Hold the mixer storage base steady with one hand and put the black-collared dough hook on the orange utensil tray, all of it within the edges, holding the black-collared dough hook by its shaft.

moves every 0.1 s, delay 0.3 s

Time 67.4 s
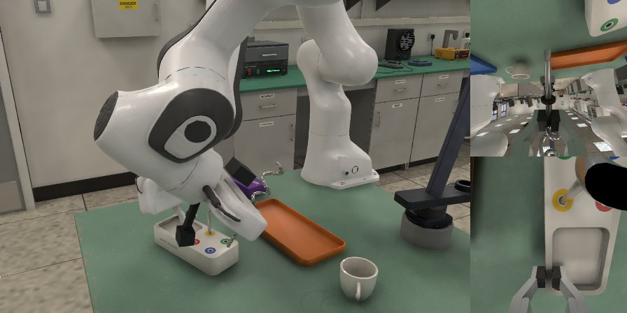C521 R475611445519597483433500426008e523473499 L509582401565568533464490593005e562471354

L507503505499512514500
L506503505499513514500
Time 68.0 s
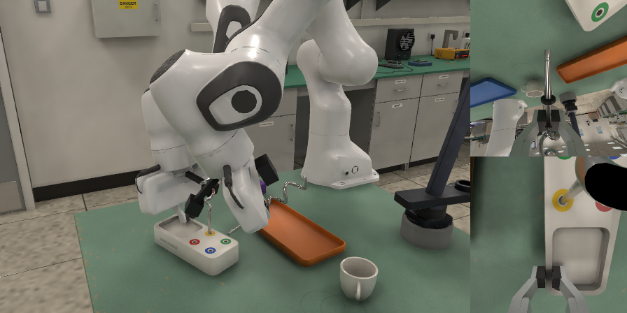C521 R475611445519597483433500426008e523473499 L513584403547587513496487599005e574464359

L507507513502513513500
L507508516502513513500
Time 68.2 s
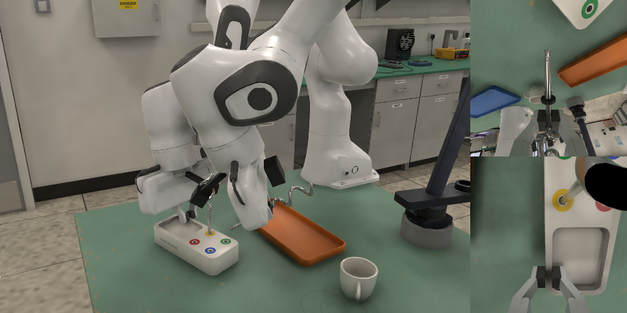C521 R475611445519597483433500426008e523473499 L515586405539592509508487599005e578463360

L507510518502514512500
L507510520503515511500
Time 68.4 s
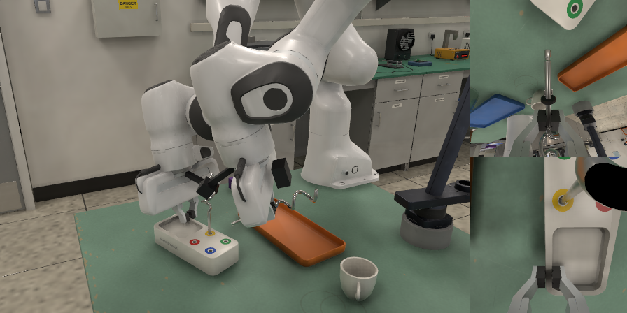C521 R475611445519597483433500426008e523473499 L516587408531595506520487597005e580462361

L507512522503515511500
L508513524503515510500
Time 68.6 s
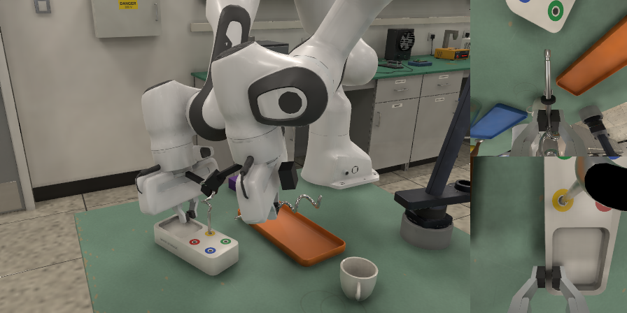C521 R475611445519597483433500426008e523473499 L518589411522597505531488594005e583461362

L509515527503515509500
L508517530503515509500
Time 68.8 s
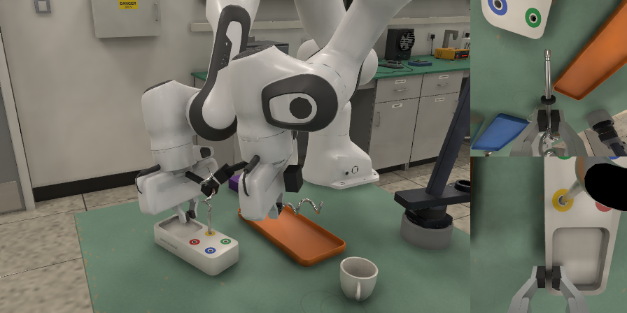C521 R475611445519597483433500426008e523473499 L519591416514599505543489590005e583461364

L508519534503516508500
L509520537503517507500
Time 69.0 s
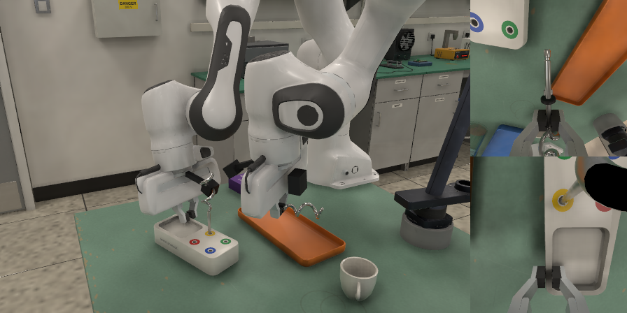C521 R475611445519597483433500426008e523473499 L521594422507600505554491583005e581462365

L510521538502517506500
L509521538501515505500
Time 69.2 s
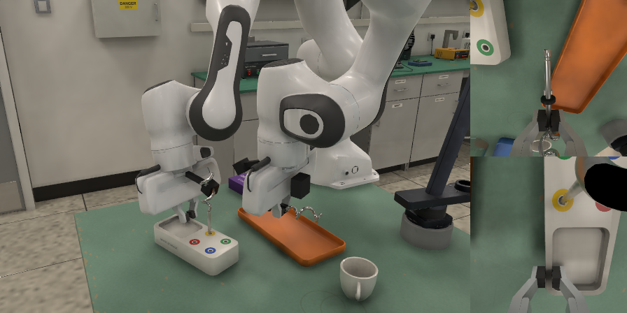C521 R475611445519597483433500426008e523473499 L523598429502600507565494576005e578464368

L507518531500512503500
L505513521500508502500
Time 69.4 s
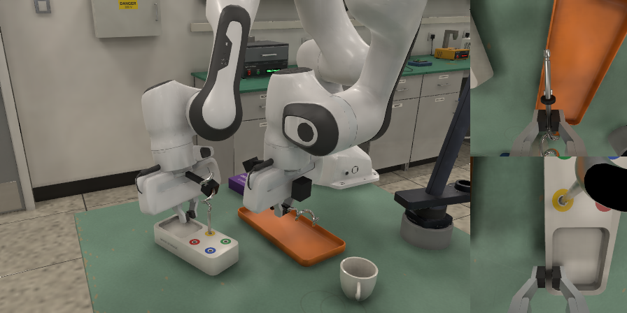C521 R475611445519597483433500426008e523473499 L525603437498600508575496566005e574467371

L502506510
L501502503500501500500
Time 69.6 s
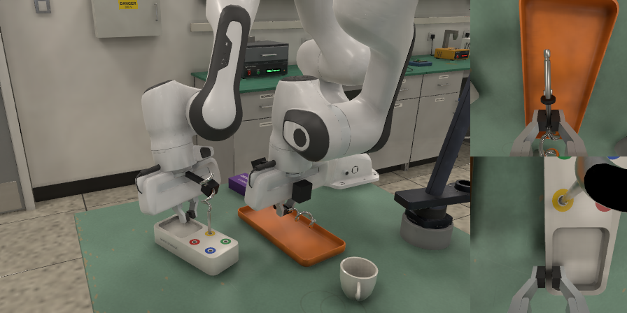C521 R475611445519597483433500426008e523473499 L527607445496600509582499557005e570471377

hold
hold
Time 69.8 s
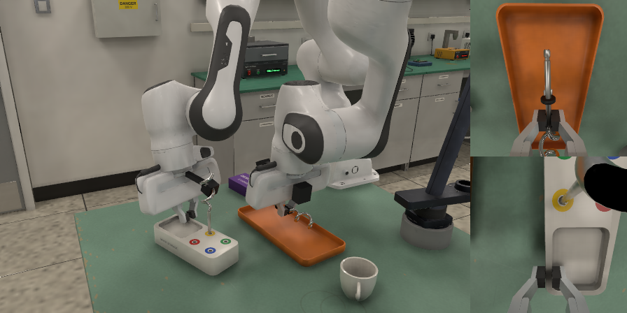C521 R475611445519597483433500426008e523473499 L528610449495599509585500553005e568474381

L499510499
L499520499
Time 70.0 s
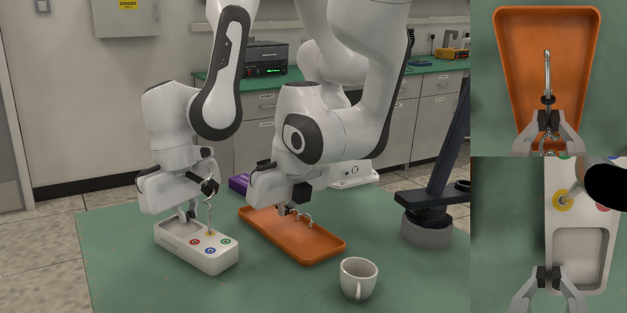C521 R475611445519597483433500426008e523473499 L528610450495599509585500553005e568474381

L500521500
L500515500
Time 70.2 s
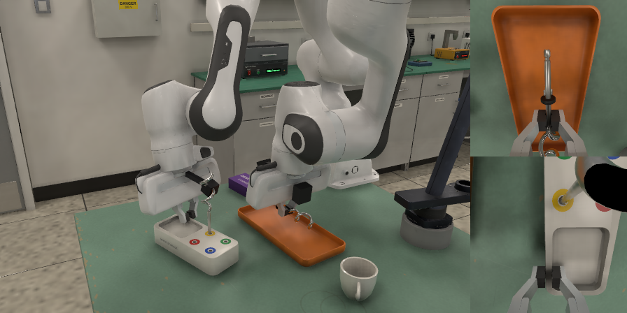C521 R475611445519597483433500426008e523473499 L528610450495599509585500553005e568474381

L501508500
L500503500
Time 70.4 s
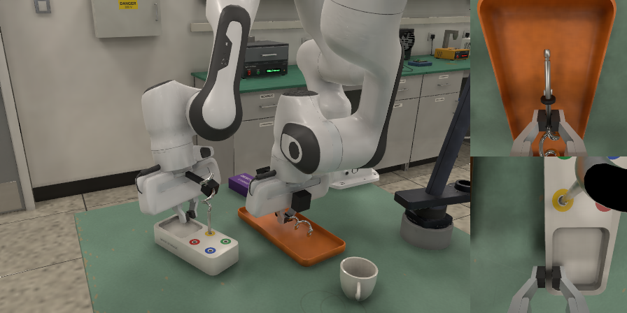C521 R475611445519597483433500426008e523473499 L528615449495599509585499553005e566477383

hold
hold
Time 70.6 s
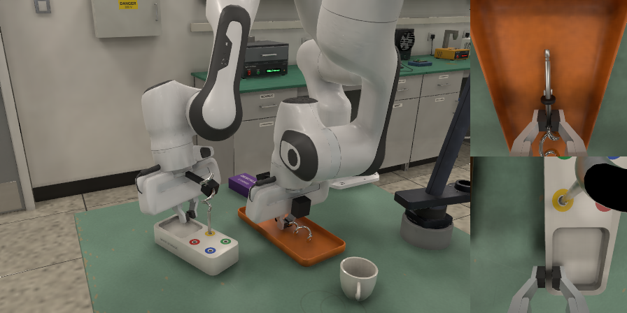C521 R475611445519597483433500426008e523473499 L528618449495599509585500553005e564479385

R500501500 L500500500500500500517
R500500500500500500516
R500499500
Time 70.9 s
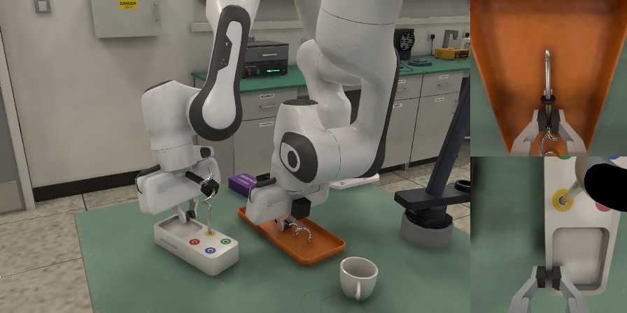C521 R475611445519597483433500426008e523473499 L528619449495599509585500553005e564480386

hold
hold
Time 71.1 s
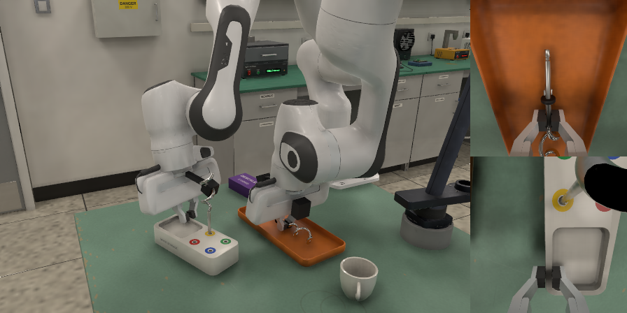C521 R475611445519597483433500426008e523473499 L528619449495599509585500553006e564480386

R500498500 L500498500
R500490500 L500490500
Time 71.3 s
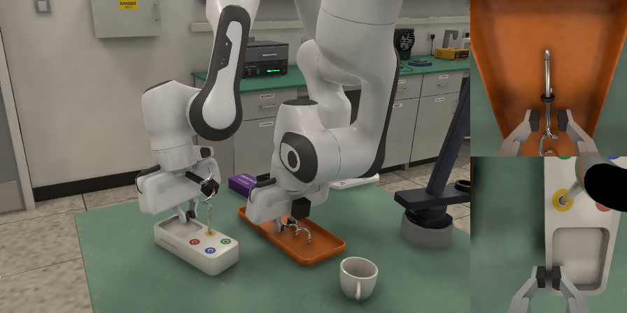C521 R475611445519597483433500426012e523473499 L528619449495599509585500553022e564480386

R499480501500500500504 L500480500500500500503
R497469502 L500470500
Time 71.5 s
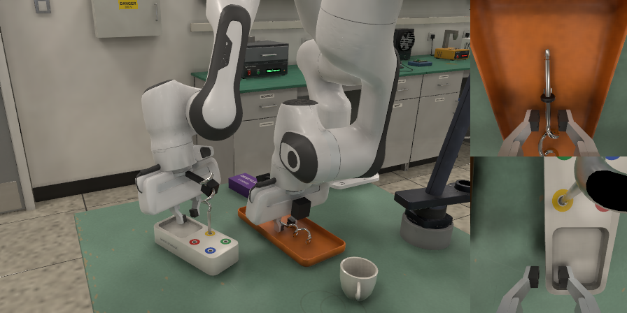C521 R475611445519597483433500426024e523473499 L528619449495599509585500553022e564480386

R495463505500500500508 L500463499500500500509
R491462508 L499460500
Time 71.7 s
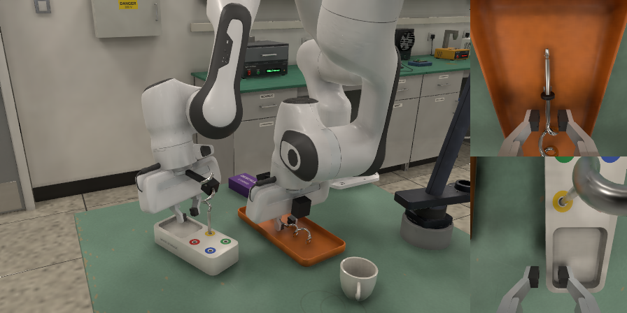C521 R475609445519597483433500426024e524472499 L528617449495599509585500553022e565478385

R489466510500500499504 L500463500500500500506
R490475509 L500472500
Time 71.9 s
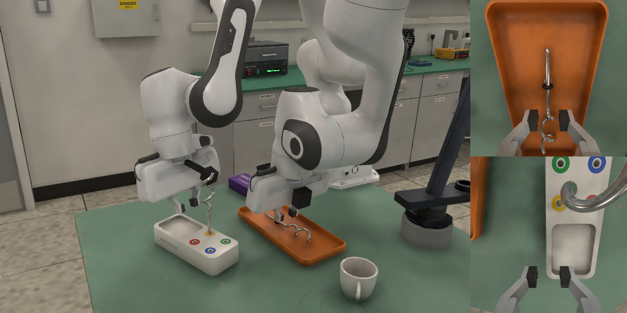C521 R474603446519597483433500426028e528468502 L528610449495599509585500553025e568474382

R493484507 L500481500499500499500
R496493504 L500491500
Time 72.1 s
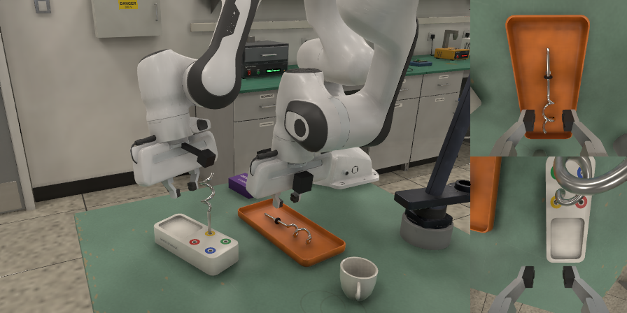C521 R473594447518597482433499426036e533465505 L528601449494599509585500553034e572469377

R498497501
hold
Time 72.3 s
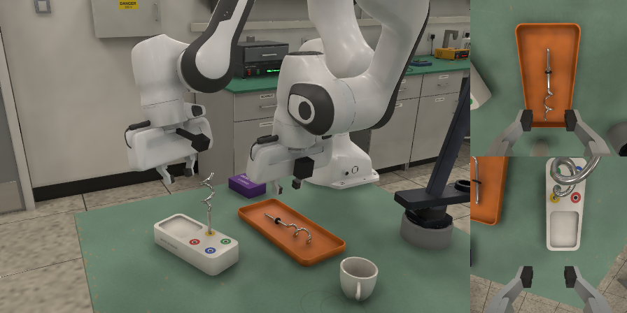C521 R470588449519597482433500426040e536463508 L528595449494599510585500553040e577466374

hold
hold
